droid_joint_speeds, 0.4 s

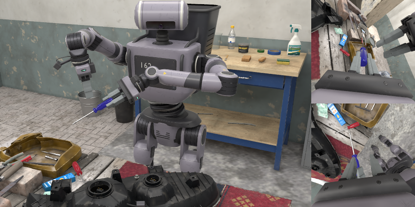R joints 119 0 -123 35 -40 99 76, 549 -85 1191, -9 10 -99, -71 -70 -1, 40. L joints 92 33 -86 110 49 -44 -88, 527 -12 1155, 64 -63 -43, -33 -74 59, 19. Torso joints 431. Camera 1561 735 1655, -82 -43 -37, -45 89 -2

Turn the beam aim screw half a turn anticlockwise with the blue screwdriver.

[0.01, -0.01, 0.00, -0.02, 0.00, 0.02, 0.00, 0.57, 0.33, 0.17, 0.12, -0.40, 1.24, -0.57, -0.17, 1.00, 0.000]
